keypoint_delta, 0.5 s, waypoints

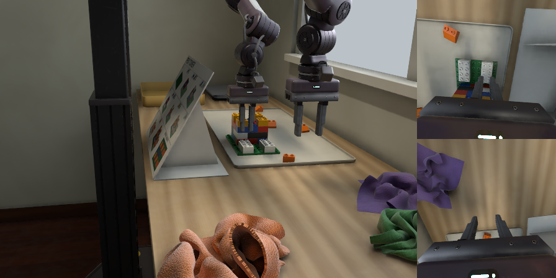R 235 258 922, 0 100 0, -99 0 -14, 40. L 112 313 1153, 0 100 -1, -99 0 -14, 13. Base. Camera 394, 0 29 96, 100 -1 0

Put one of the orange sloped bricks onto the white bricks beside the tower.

R500500500500500500500500500 L529461568467500501531500504 B500500500
